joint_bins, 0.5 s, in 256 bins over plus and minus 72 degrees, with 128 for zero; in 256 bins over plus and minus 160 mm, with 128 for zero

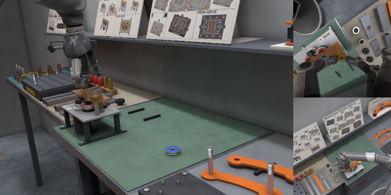R joints 18 22 40 85 -40 89 -37, 612 116 141, 5 3 -100, 84 55 5, 19, tips 0 -23 158, 30 117 163, 0 19 160, -30 116 164. Torso joints 593. Base. Camera -132 -748 388, 76 60 -27, 60 -80 -9

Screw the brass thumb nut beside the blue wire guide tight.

119 126 118 128 128 128 199 7 128 129 128 128 128 128 128 128 128 128 128 128 128 128 128 128
